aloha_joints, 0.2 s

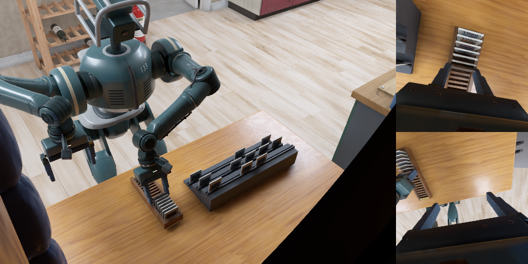R joints -19 127 33 105 -54 89 -148, 394 -326 1006, 0 0 -100, 0 -100 0, 110. L joints 105 -6 -110 80 -92 70 -93, 486 -103 820, 34 0 -94, 0 -100 0, 53. Torso joints 252. Base. Camera 1162 -457 1772, -60 45 -66, 58 82 3
[1.835, -0.103, -1.918, 1.398, -1.600, 1.221, -1.615, 0.49, -0.338, 2.214, 0.585, 1.834, -0.949, 1.559, -2.586, 1.00, 0.252, 0.000, 0.000, 0.000]

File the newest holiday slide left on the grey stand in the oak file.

[1.834, -0.103, -1.919, 1.397, -1.600, 1.220, -1.615, 0.54, -0.338, 2.214, 0.585, 1.834, -0.948, 1.559, -2.585, 1.00, 0.252, 0.000, 0.000, 0.000]
